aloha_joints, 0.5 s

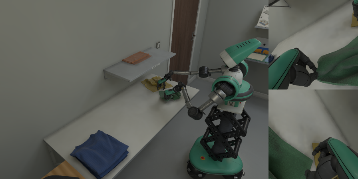R joints 73 -5 -40 23 47 -51 -21, 700 -13 38, -2 -1 -100, 81 58 -2, 27, tips 15 18 124, 15 76 125, 6 43 74, -10 40 66, -21 39 60. L joints 37 31 -44 109 0 -92 67, 543 169 72, 15 7 -99, -89 -42 -17, 0, tips 14 -41 124, 17 -56 126, 6 -45 63, -10 -43 56, -22 -42 51. Torso joints 262. Base. Camera -119 1631 1170, 50 -69 -53, -82 -58 -2
[0.639, 0.542, -0.759, 1.907, 0.003, -1.599, 1.168, 0.00, 0.014, -0.041, 0.124, 0.017, -0.056, 0.126, 0.006, -0.045, 0.063, -0.010, -0.043, 0.056, -0.022, -0.042, 0.051, 1.269, -0.088, -0.703, 0.397, 0.817, -0.890, -0.368, 0.28, 0.015, 0.018, 0.124, 0.015, 0.076, 0.125, 0.006, 0.043, 0.074, -0.010, 0.040, 0.066, -0.021, 0.039, 0.060, 0.262, 0.000, 0.000, 0.000]

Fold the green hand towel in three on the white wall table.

[0.638, 0.543, -0.758, 1.907, 0.004, -1.598, 1.168, 0.00, 0.018, -0.064, 0.113, 0.021, -0.030, 0.113, 0.006, -0.045, 0.063, -0.010, -0.043, 0.055, -0.021, -0.041, 0.051, 1.291, -0.121, -0.687, 0.308, 0.837, -0.845, -0.416, 0.28, 0.015, 0.017, 0.124, 0.015, 0.076, 0.125, 0.006, 0.044, 0.074, -0.010, 0.040, 0.066, -0.022, 0.039, 0.060, 0.262, 0.000, 0.000, 0.000]
